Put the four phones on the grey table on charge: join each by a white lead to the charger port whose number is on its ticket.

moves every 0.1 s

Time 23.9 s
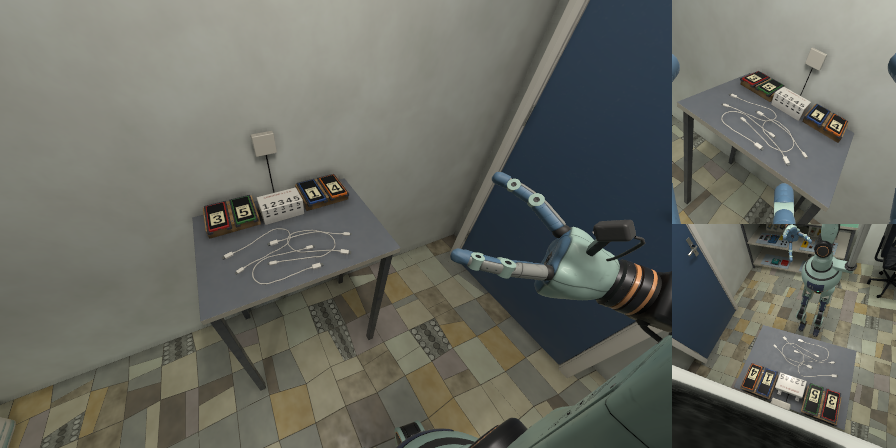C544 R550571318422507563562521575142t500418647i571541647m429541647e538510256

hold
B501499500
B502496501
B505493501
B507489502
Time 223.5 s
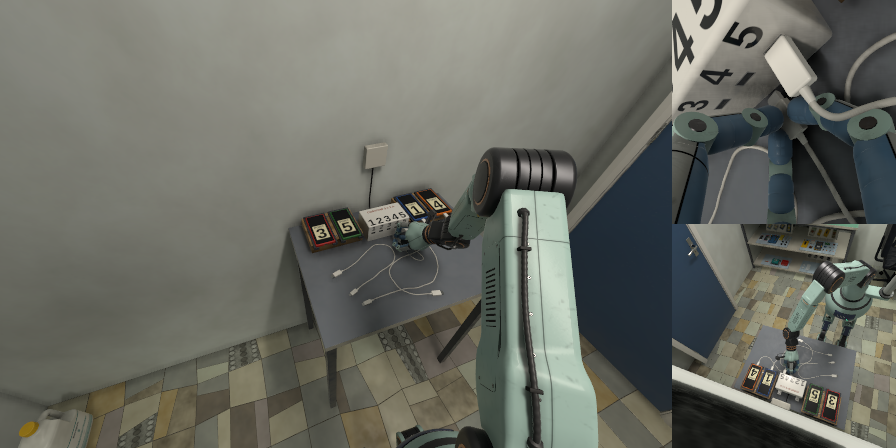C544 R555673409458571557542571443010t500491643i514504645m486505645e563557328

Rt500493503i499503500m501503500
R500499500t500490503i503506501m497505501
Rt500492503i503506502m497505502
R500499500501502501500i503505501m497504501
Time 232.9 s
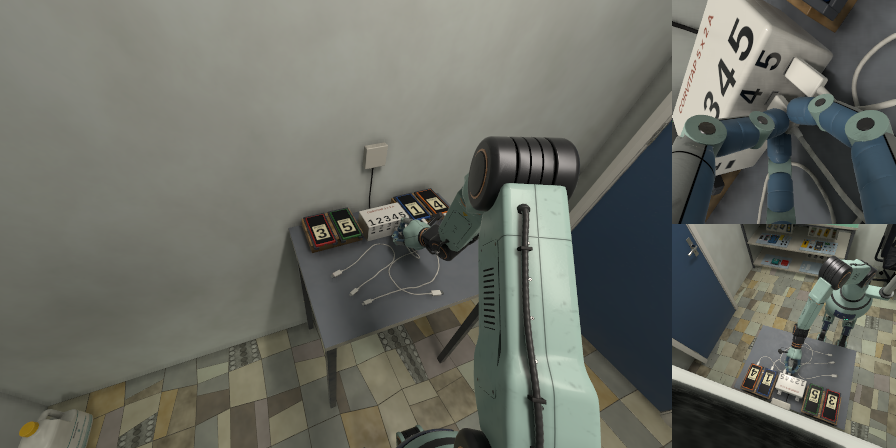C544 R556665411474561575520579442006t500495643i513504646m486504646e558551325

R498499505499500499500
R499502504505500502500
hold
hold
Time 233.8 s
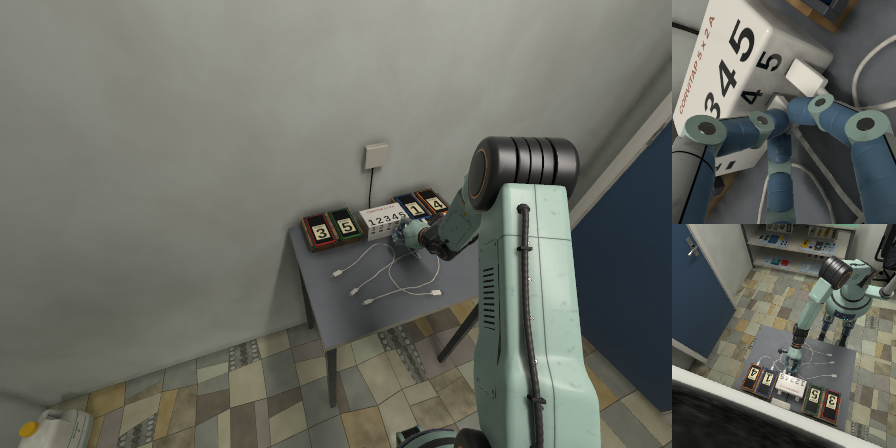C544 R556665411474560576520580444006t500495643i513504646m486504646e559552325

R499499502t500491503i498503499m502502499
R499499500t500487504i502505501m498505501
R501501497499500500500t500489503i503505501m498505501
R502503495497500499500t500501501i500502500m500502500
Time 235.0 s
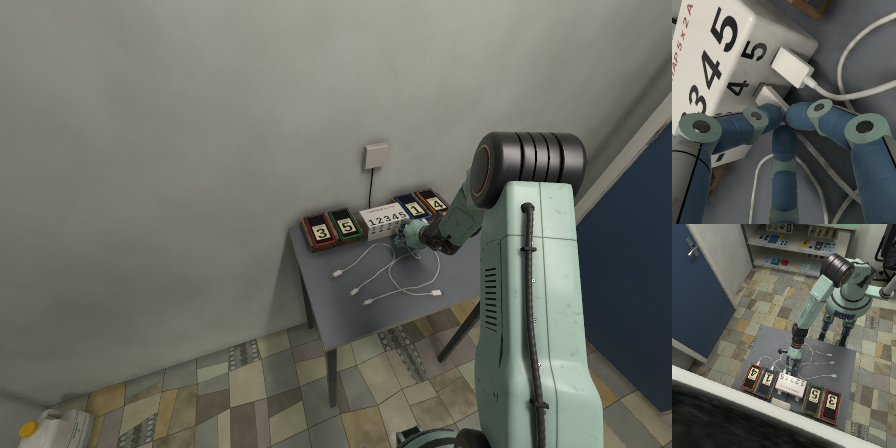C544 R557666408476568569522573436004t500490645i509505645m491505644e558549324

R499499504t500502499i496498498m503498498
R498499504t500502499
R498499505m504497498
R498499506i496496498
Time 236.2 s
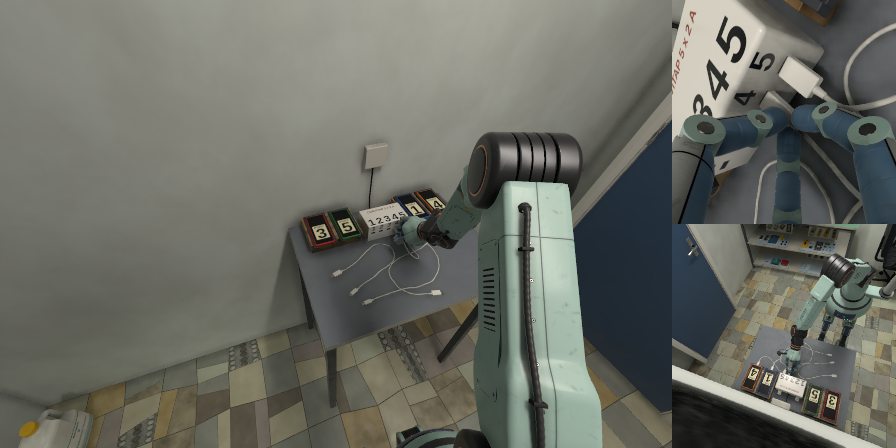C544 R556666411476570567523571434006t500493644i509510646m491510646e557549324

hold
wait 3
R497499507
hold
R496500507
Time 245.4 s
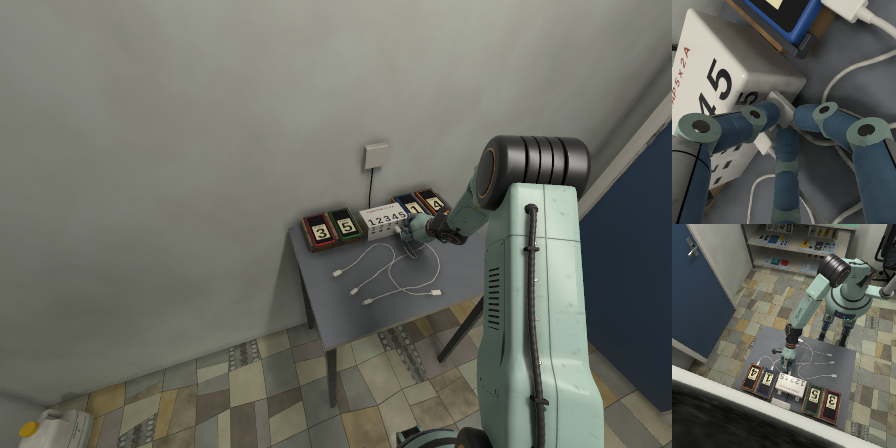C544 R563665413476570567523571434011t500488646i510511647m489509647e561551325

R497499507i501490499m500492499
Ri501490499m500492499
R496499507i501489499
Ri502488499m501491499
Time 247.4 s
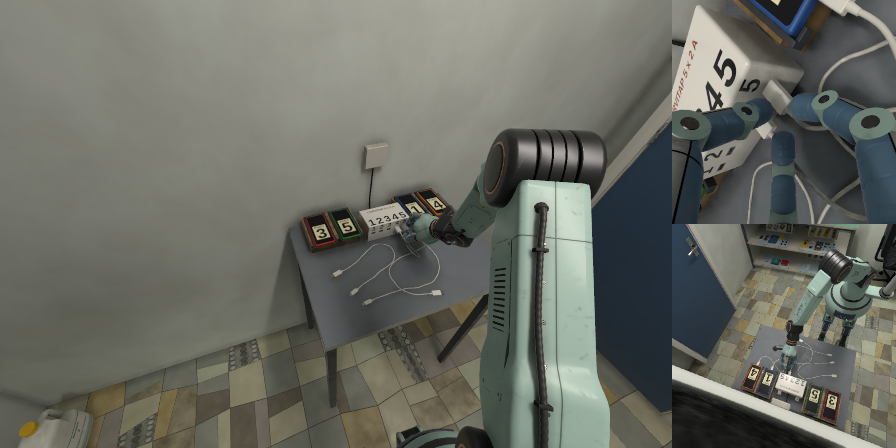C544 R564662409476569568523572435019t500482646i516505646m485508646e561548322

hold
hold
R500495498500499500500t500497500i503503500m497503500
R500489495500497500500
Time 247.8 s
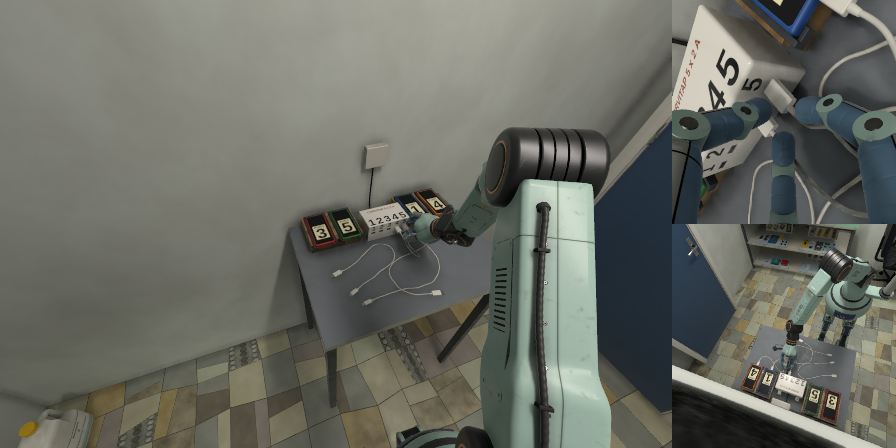C544 R564661409475569568524572435022t500481646i516509647m484509646e562547321

R499483491501492500500
R496479487501487501500i501501500
R487481486501480501500
R477487485501473501500
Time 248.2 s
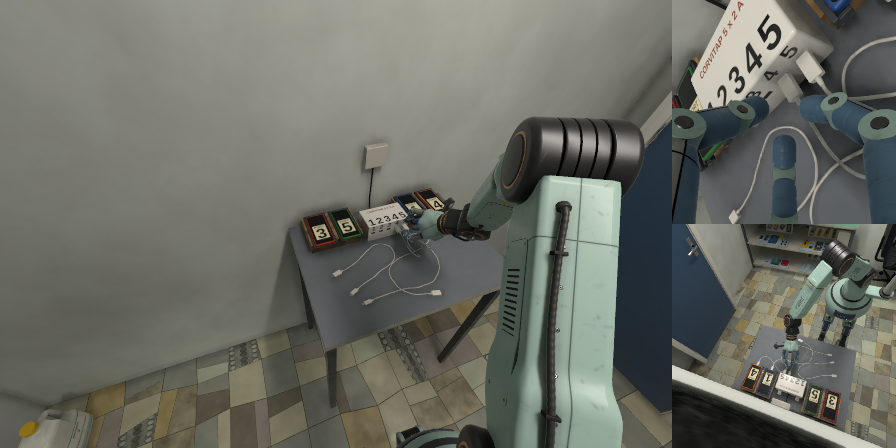C544 R559653403460568561538573444026t500479647i518510647m482511646e563542317

R469494485502468502500
R464499485502466503500
R461502486501465503500
R460503486500464502500
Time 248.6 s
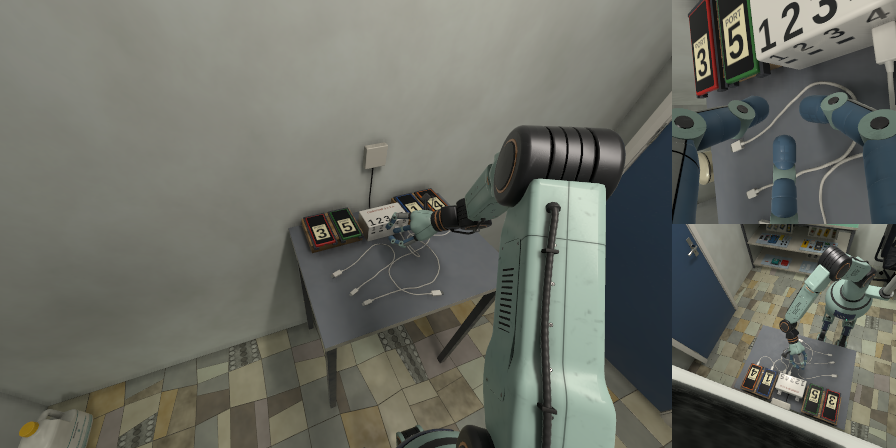C544 R543652396433566535558575470026t500479647i518510647m482511646e564546320

R460503486500465503500
R459503486501465503500
R460503487500465503500
R460504487500465503500
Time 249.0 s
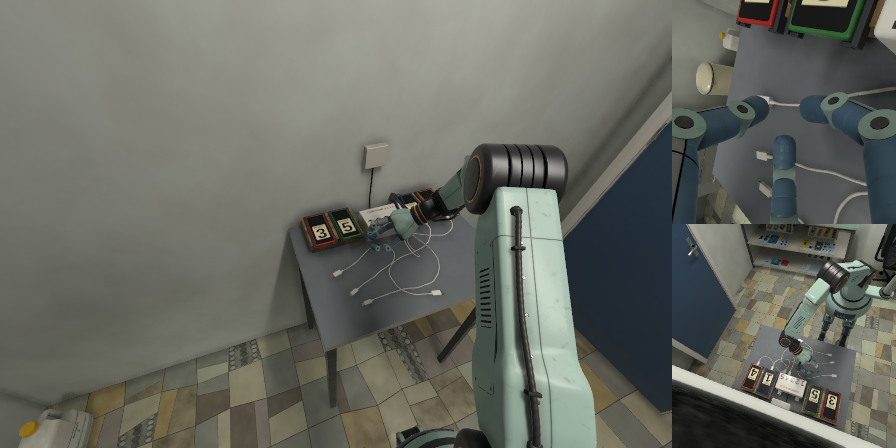C544 R525654389423563497563577502026t500479647i518511647m482511646e559555327

R464508488499467503500
R469512490499470503500
R477516493499476502500
R485518495499481502500
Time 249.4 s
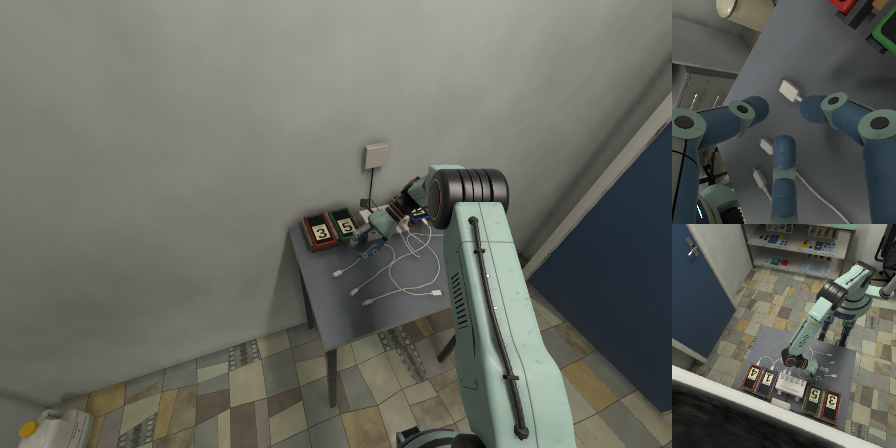C544 R514659385429561465555579526026t500479647i518511647m482511646e551570335

R493515498500488502500
R497511499500493501500
R499506500
hold
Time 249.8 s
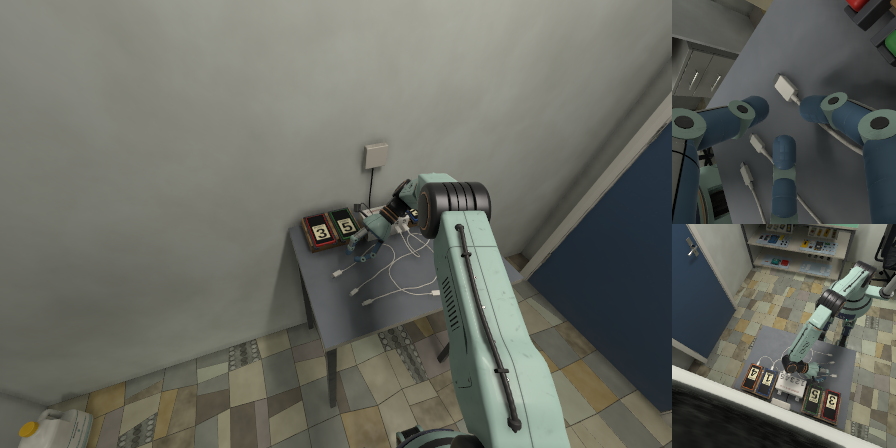C544 R512663384432560458551580531026t500479647i518511647m482511646e549579338

hold
hold
R497502497
R493503494500499500500
R486506489500497500500
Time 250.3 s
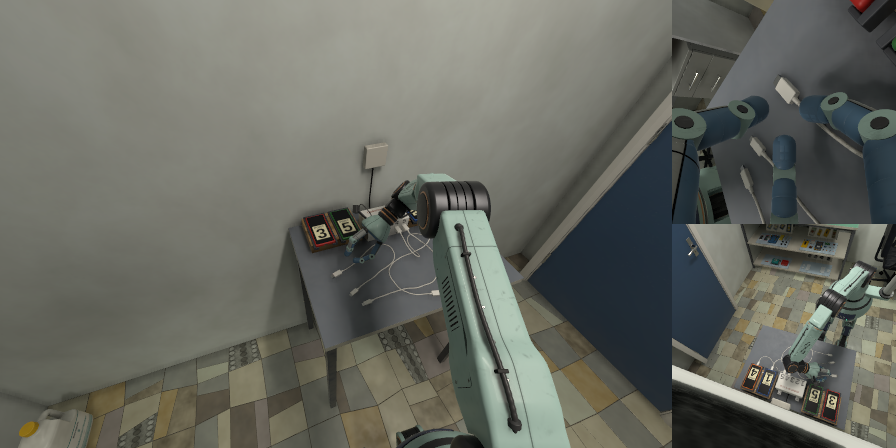C544 R511664383432560458551580531026t500479647i518511647m482511646e548578338

R482509484500497500500
R482513484500497500500
R485515487
R490514492
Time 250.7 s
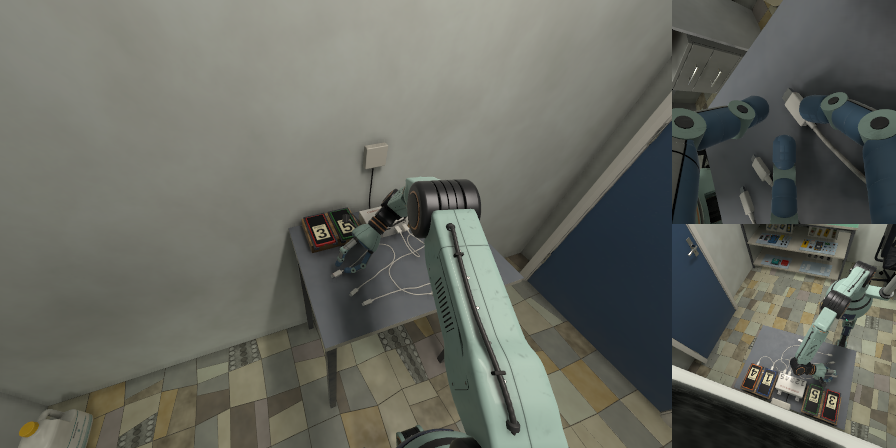C544 R504669377434560455550580533026t500479647i518511647m482511646e544577338

R495510496
R498505498
hold
R500500500
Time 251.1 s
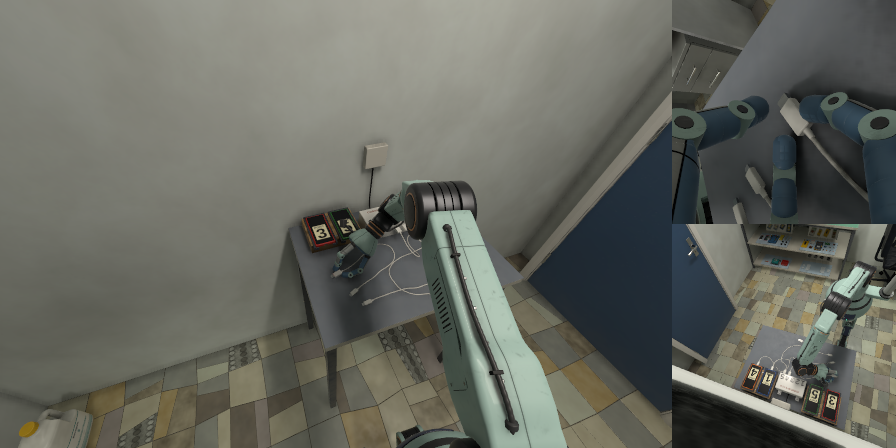C544 R502672376434560455550580533026t500479647i518511647m482511646e543578338

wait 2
R501502500
R501504500
R501505500
R500504501
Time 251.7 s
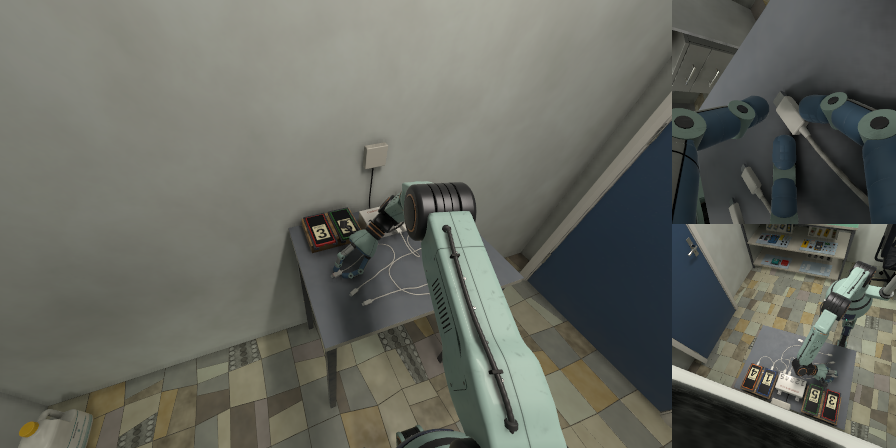C544 R503673376433560455550580533025t500479647i518510646m482510646e543579338

R500503500
hold
Ri500503501m500502501
Ri500504501m500503501
R499502500
Ri500505501m500504501
Rm500504502
R499501500i501506501
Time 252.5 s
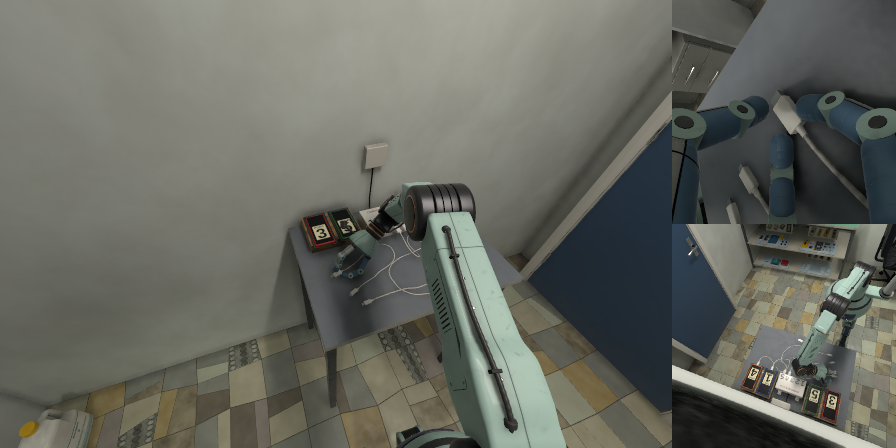C544 R503674376434560455550580533024t500479647i518508646m482509646e543580338

R500500500m500505502
R500501500i501506501
R500503500i501506501m500505501
Rt500505500i496501501m506500500
Ri496499501m506498500
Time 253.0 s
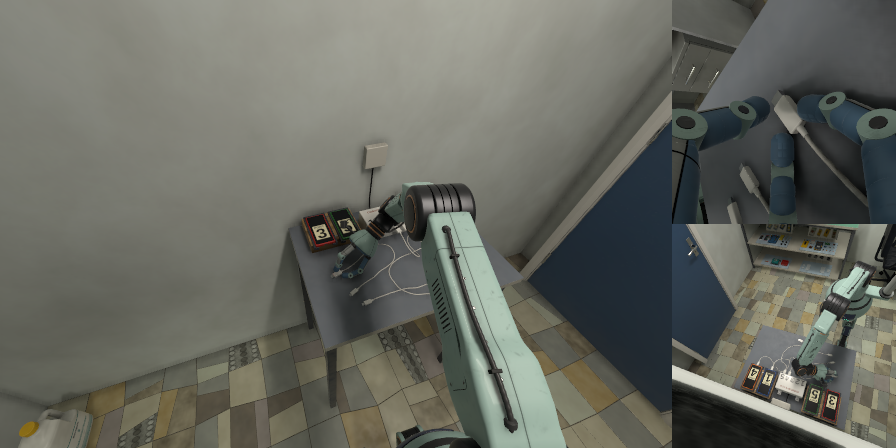C544 R503673376433560455550580533022t500481647i517509647m483508647e543580338

Rt500505500i496499500
Rt500505500i495499500m505498499
Rt500501499i497500499m504499498
Rt500503498i493498497m508497496
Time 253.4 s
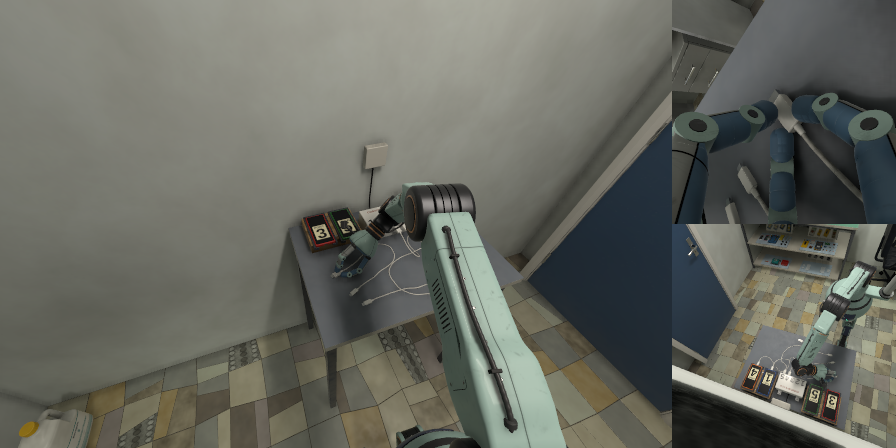C544 R503674376433560455550580533014t500486646i515506647m486506647e543580338

Rt500505497i489496495m511495494
Rt500506497i488496494m512495494
hold
hold
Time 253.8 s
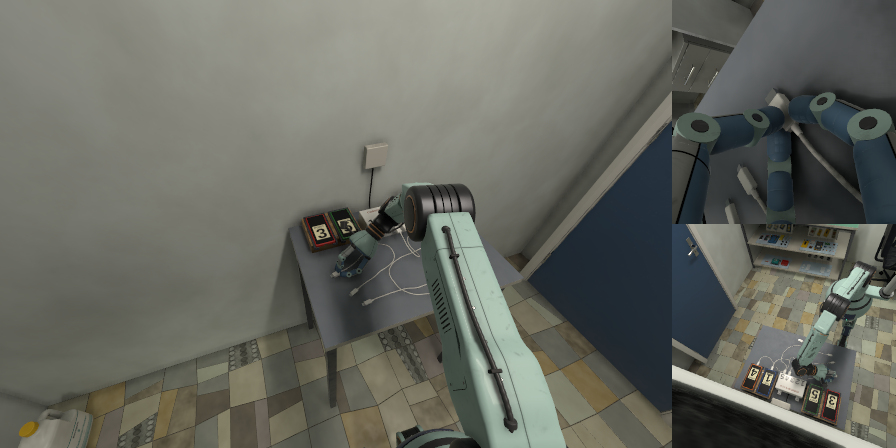C544 R503674376434560455550580533008t500492643i514504646m487503646e543580338

hold
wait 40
R500498500
R500496500
R500495500
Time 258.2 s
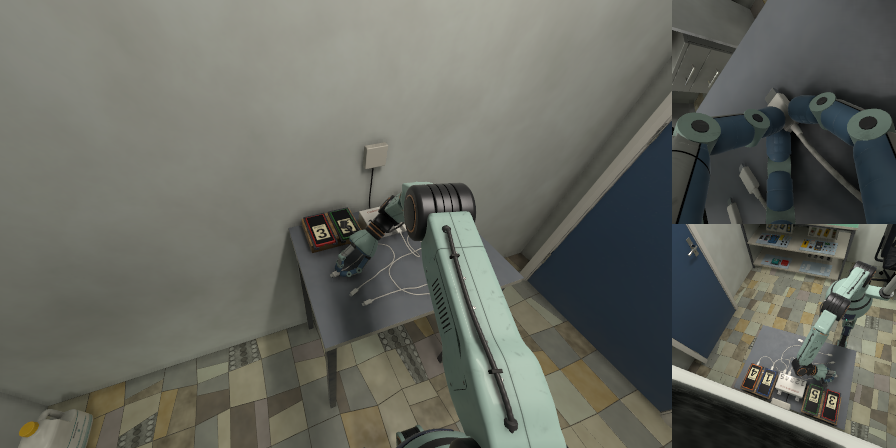C544 R503673376433560455550580533008t500492643i514504646m487503646e543580338

R500495500
R500494500
R500492500
R500491501
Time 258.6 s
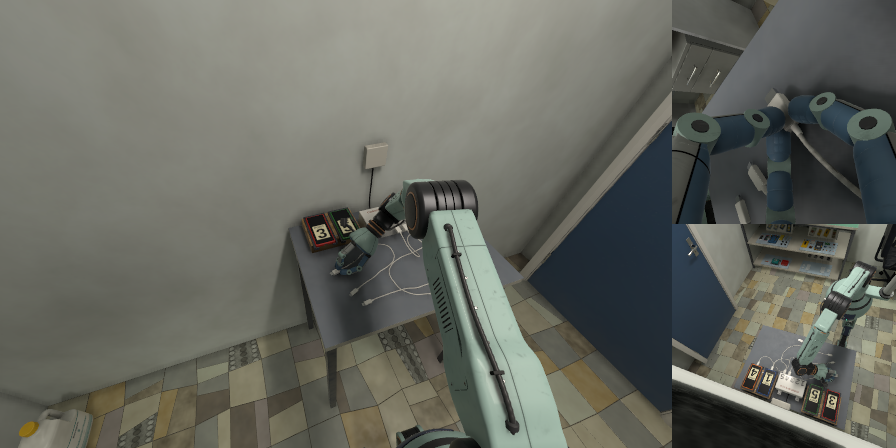C544 R503670376433560455550580533008t500492643i514504646m487503646e543577338

R500491501
R500495500
hold
hold
R500500500
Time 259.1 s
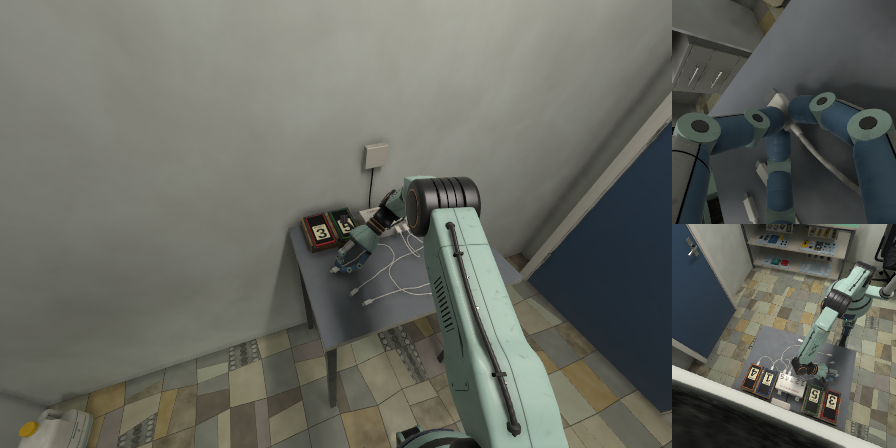C544 R503668376434560455550580533008t500492643i514504646m487503646e543576337

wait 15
R500499500
R501495500501502500500
R504490501503505501500
R508480504504510502500
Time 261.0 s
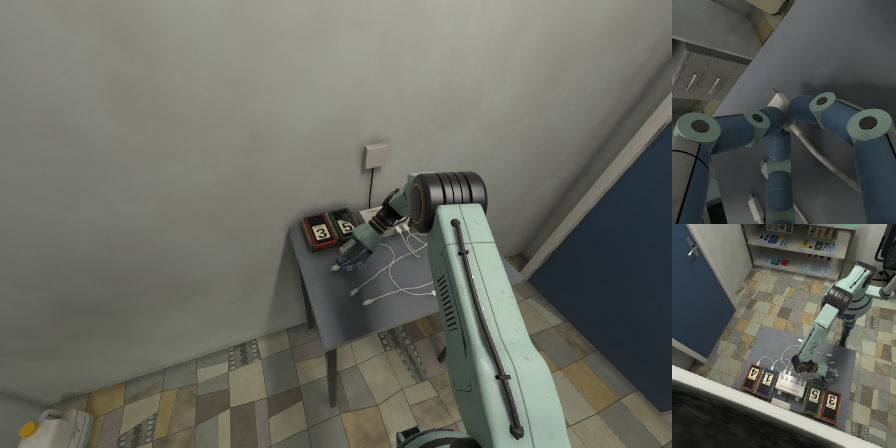C544 R504665376431560461551580533008t500492643i514504646m487503646e544572336

R514472507505514502500
R522467511504519501500
R529465516502523501500
R532465518500525500500
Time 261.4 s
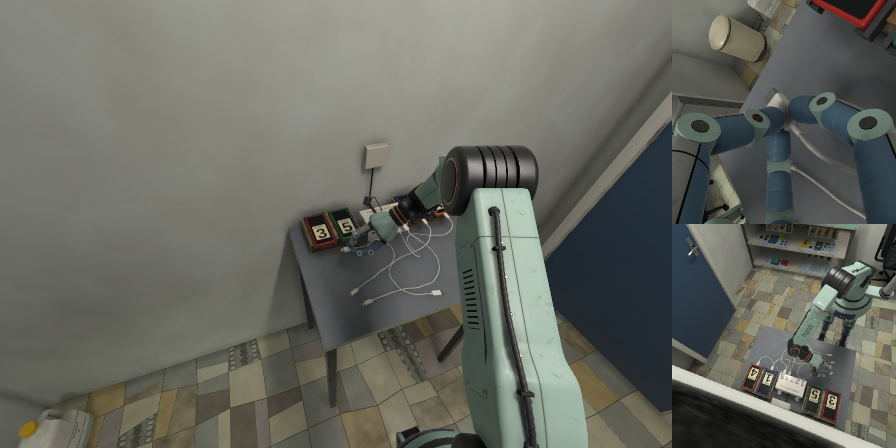C544 R514650383421560486558579520008t500492643i514504646m487502646e551557329

R533465519500525500500
R533465519500525500500
R533465518500525500500
R536466512500527500500
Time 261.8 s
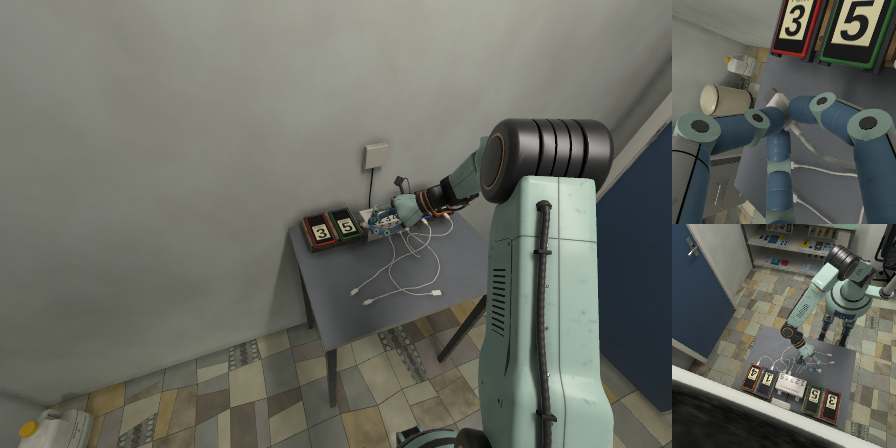C544 R528635391422560517561579497008t500492643i514504646m487502646e558543319

R538468503500529500500
R539472491500530500500
R538479479500530500500
R537485469500529499500
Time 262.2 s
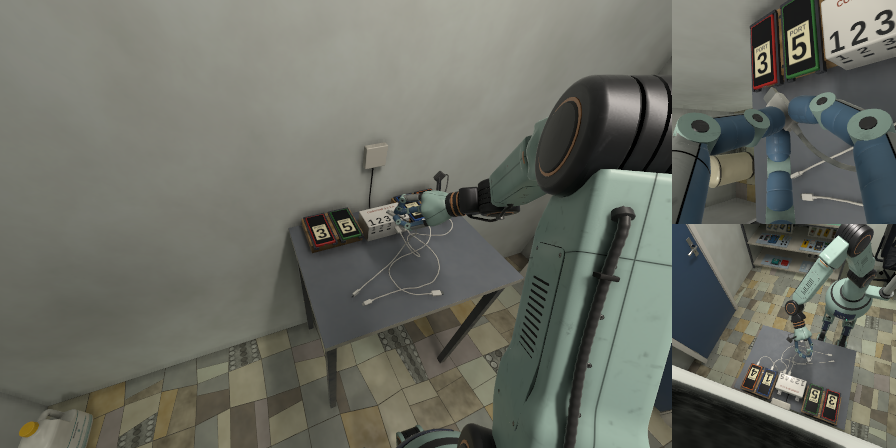C544 R546624386437560550552580470008t500492643i514504646m487502646e559528302

R535490464499528499500
R535498464499528499500
R535509469500526499500
R530526482500520500500
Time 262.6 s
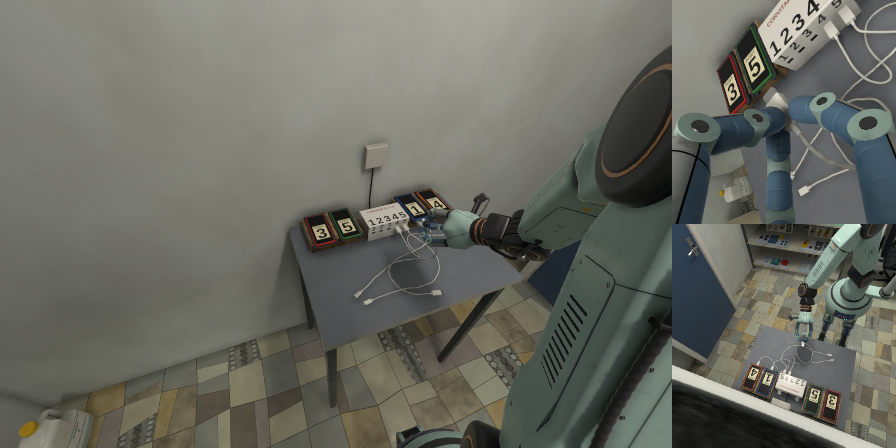C544 R561625373462560570537580452008t500492643i514504646m487502646e557518287

R523540495499514500500
R516548506499510499500
R510548512500507499500
R501542516500505499500
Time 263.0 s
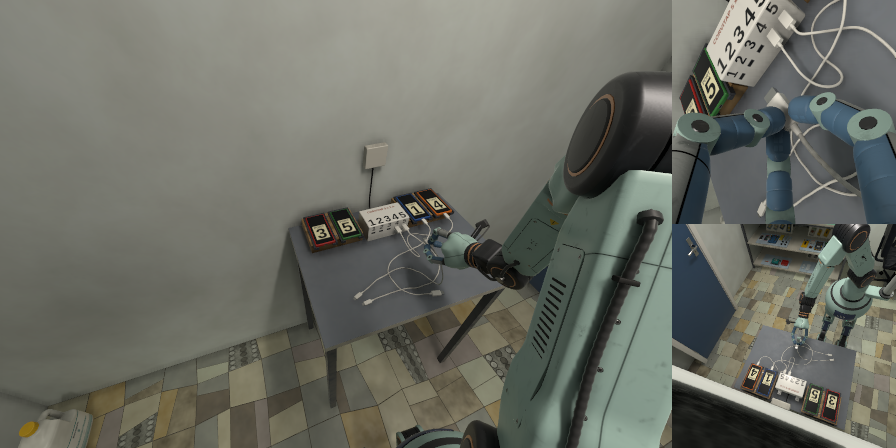C544 R568645375472560574530579447008t500492643i514504646m487502646e564526299

R493536520500504500500
R486529523500503500500
R482523525500503499500
R480517524
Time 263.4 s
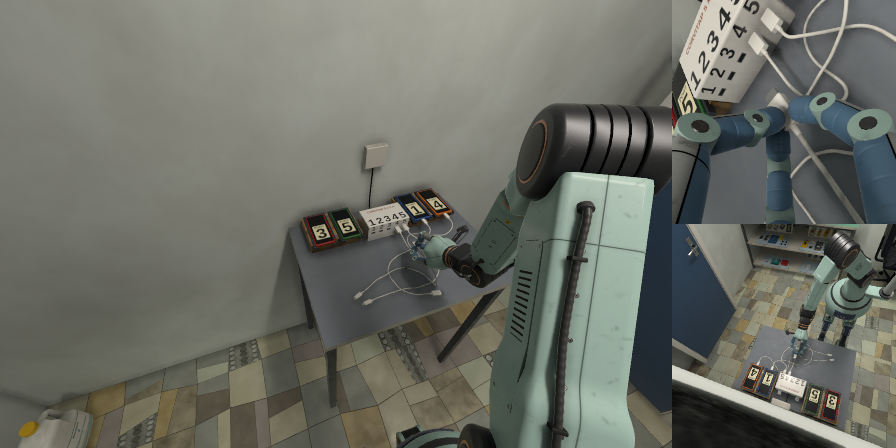C544 R562657385475561575528579445008t500492643i514504646m487502646e563537312

R479515523500501500500
R479514523501502500500
R480513522
R484510518500501500500
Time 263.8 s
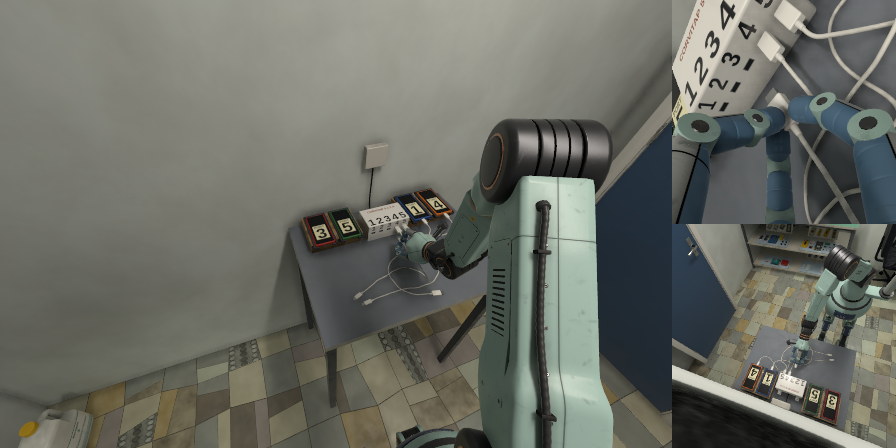C544 R554663395477560576527579445008t500492643i514504646m487502646e558543319

R489507512500501500500
R494504506
hold
hold
hold
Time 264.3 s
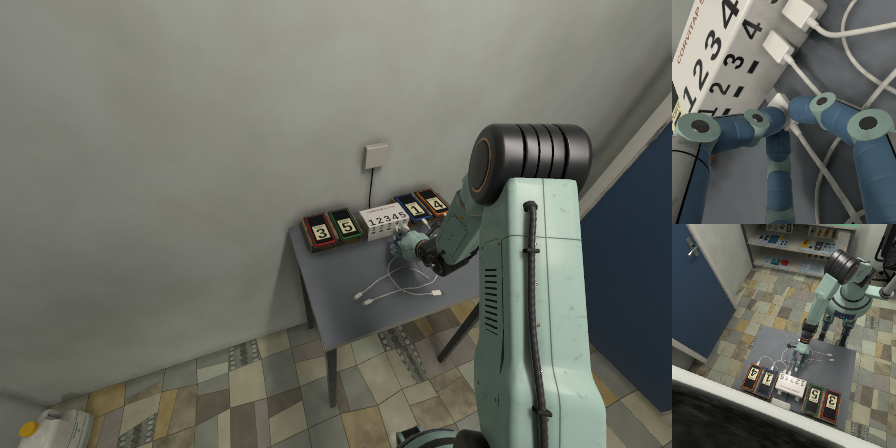C544 R552664398478560576526579445008t500492643i514504646m487502646e555546321

hold
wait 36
R499500504501500499500
R497501509502499498500
R494503513502499497500
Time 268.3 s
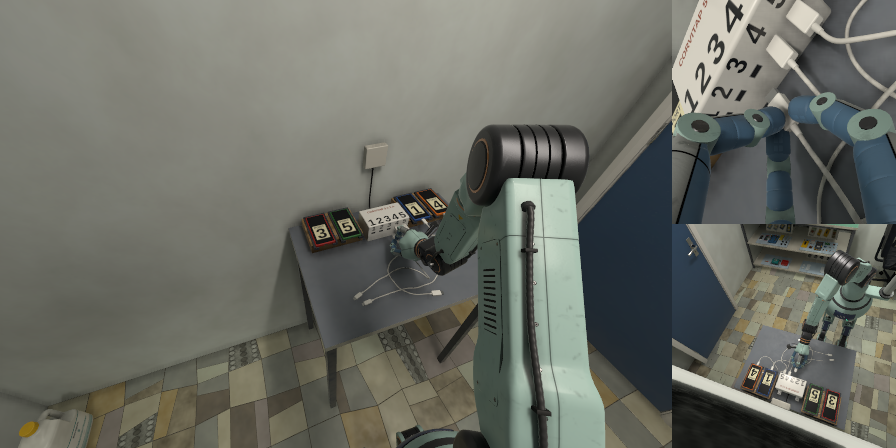C544 R551664399478560577528580446008t500492643i514504646m487502646e555546322

R493503516502499497500
R494501514502499498500
R497500510
R498500505t500501500i488497495m512498495
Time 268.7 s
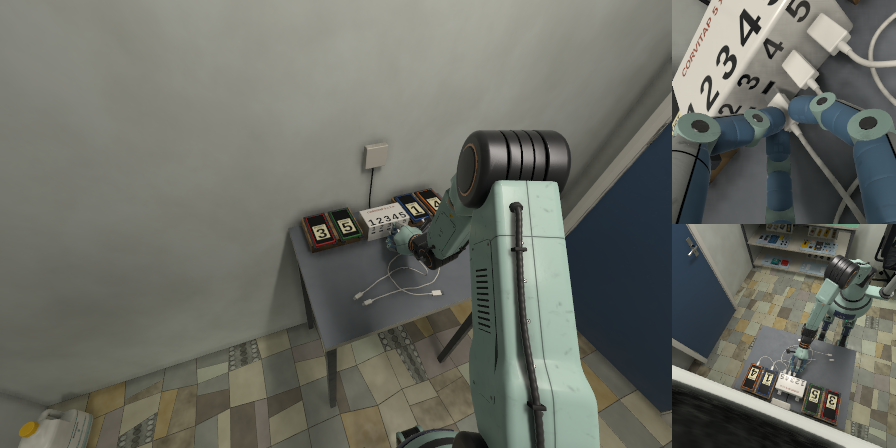C544 R549665405479558578531580448008t500492643i514504646m487502646e553549324

R499500502
hold
hold
R500500501501500498500t500501500i487497495
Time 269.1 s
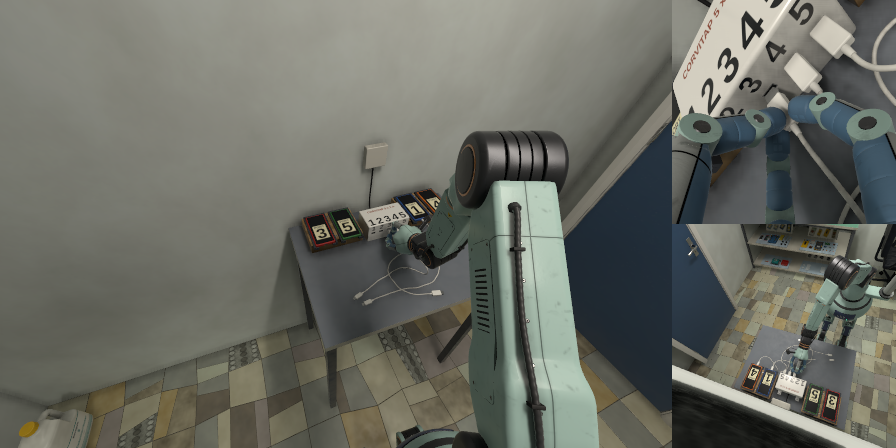C544 R549665406479558579531580449007t500493643i514504646m488502646e553549324

hold
R499500502501500499500m512498495
R499500503500500499500
R498498504496500498500
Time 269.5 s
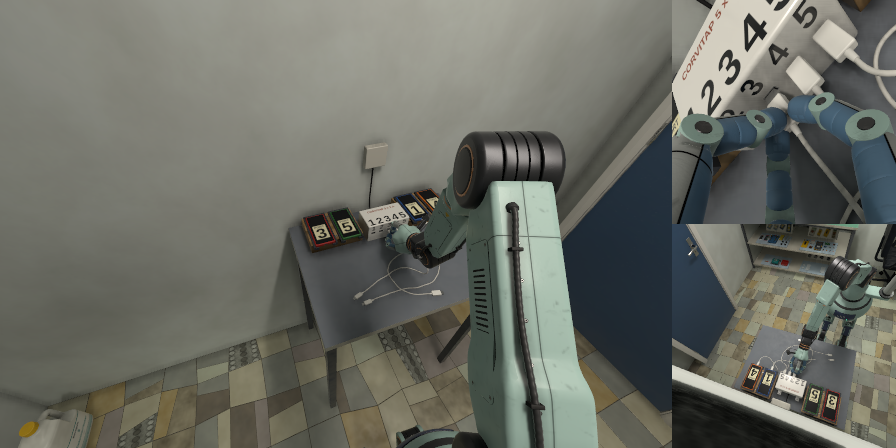C544 R549665407481559578533579449006t500493643i514504646m488502646e552549324

R498497504493500497500t500501500i487497494m513498495
R499499503498500499500
R500503502506500502500
R500505501510500504500m513498494
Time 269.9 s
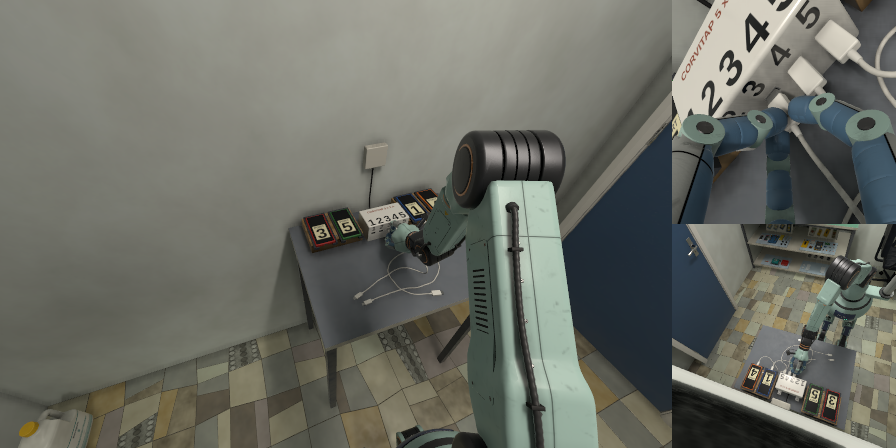C544 R549665407480558579533580450006t500494643i514504646m488502646e552549324

R500504502510500504500
R500501503503500501500
R499498504494500498500
R498495505490500497500
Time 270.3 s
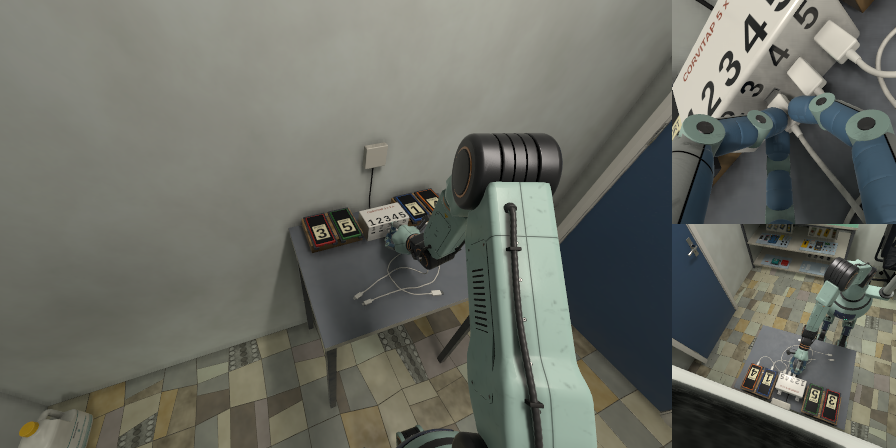C544 R549665407480559579532580449006t500494643i514504646m488502646e552550325

R498495505491500497500i486496494m513498494
R499500504499500499500
R499503503506500501500
R500503502505500502500
